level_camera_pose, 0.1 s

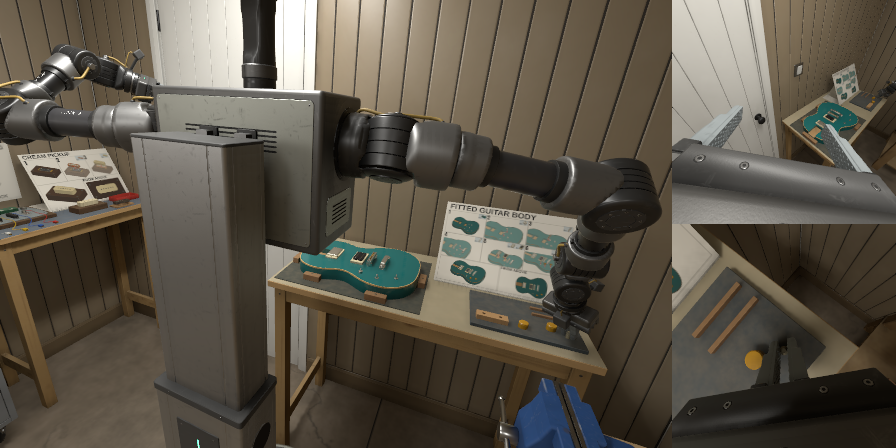R 668 533 729, 43 87 25, 51 -1 -86, 11. L -518 -13 1138, 84 29 46, 40 25 -88, 110. Base. Camera 1422, 2 33 94, 100 -6 0
R667633432543587525551499414011 L370497534584529546540525412110 B500500500

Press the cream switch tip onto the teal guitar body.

R667633432543587525551500414000
